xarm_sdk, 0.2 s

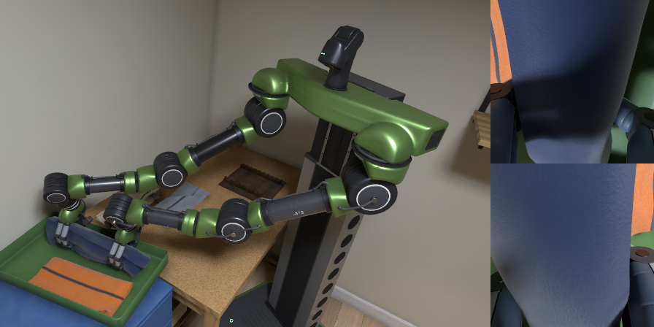R 731 -384 39, 23 15 -96, 80 53 28, 4, tips 0 -11 143, 12 11 146, -12 11 145. L 605 -221 39, 27 10 -96, -80 -53 -28, 18, tips 0 17 143, 12 -18 146, -12 -18 146. Base. Camera 787 574 939, -54 -66 -52, -82 56 13
right.set_servo_cartesian([730.5, -384.5, 38.5, 163.9, 0.0, 123.6])
right.set_gripper_position(29)
right.move_thumb(0.0, -10.6, 142.8)
right.move_index(11.5, 10.9, 145.5)
right.move_middle(-11.5, 10.6, 145.3)
left.set_servo_cartesian([604.5, -220.8, 39.0, -163.7, -3.7, -57.5])
left.set_gripper_position(122)
left.move_thumb(0.0, 17.2, 143.5)
left.move_index(11.5, -17.7, 146.1)
left.move_middle(-11.5, -18.1, 145.8)
base.move(0.0, 0.0, 0.0)

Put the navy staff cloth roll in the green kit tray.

right.set_servo_cartesian([730.3, -385.0, 29.9, 163.9, 0.0, 123.7])
right.set_gripper_position(0)
right.move_thumb(0.0, -1.2, 138.7)
right.move_index(11.5, 2.4, 141.9)
right.move_middle(-11.5, 3.6, 141.7)
left.set_servo_cartesian([604.9, -221.5, 30.7, -163.7, -3.8, -57.4])
left.set_gripper_position(20)
left.move_thumb(0.0, 5.6, 139.4)
left.move_index(11.5, -8.3, 143.0)
left.move_middle(-11.5, -7.6, 142.7)
base.move(0.0, 0.1, 0.0)
